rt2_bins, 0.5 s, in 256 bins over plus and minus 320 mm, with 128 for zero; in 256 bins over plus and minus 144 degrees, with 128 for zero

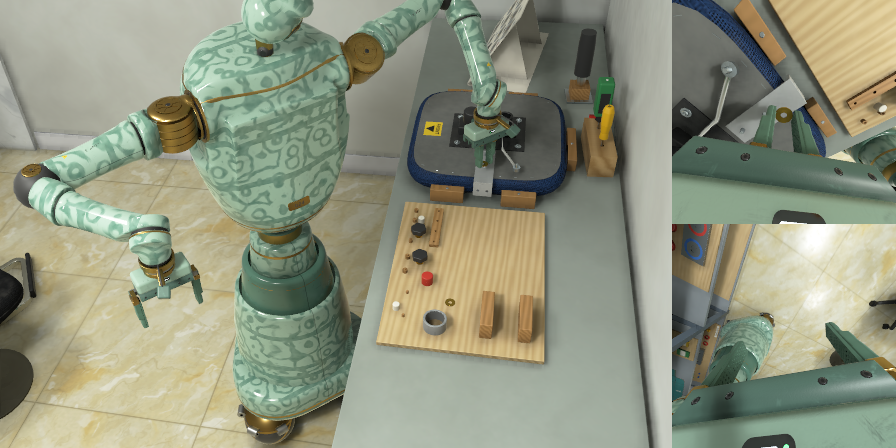R 358 -407 202, -1 0 -100, 0 -100 0, 110. L 239 509 117, 1 0 -100, -4 -100 0, 23. Base. Camera 1500 -601 1367, -67 35 -66, 51 86 -6

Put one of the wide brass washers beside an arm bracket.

0 128 128 128 128 128 128 0 120 137 122 128 128 128 207 128 128 128
